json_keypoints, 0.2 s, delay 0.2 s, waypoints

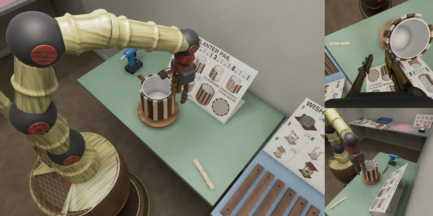R 485 -129 237, 0 1 -100, 31 95 1, 40. Base. Camera 23 -472 1001, 40 38 -83, 69 -72 0
{"arm": {"points": [484.9, -130.6, 357.1, 475.5, -157.9, 236.8, 493.9, -100.7, 237.4]}, "base": [0.0, 0.0, 0.000]}

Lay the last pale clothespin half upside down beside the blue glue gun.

{"arm": {"points": [461.6, -189.0, 328.3, 444.1, -213.4, 208.3, 478.4, -164.1, 208.3]}, "base": [0.1, -0.3, 0.000]}
